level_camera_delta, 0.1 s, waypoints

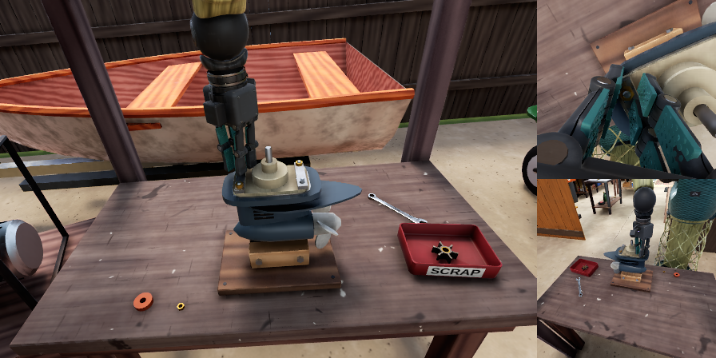R -78 295 504, 0 100 0, 77 0 -64, 19. Base. Camera 553, -4 56 83, 100 7 0

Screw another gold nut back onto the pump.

R500502500500480500500 B500500500
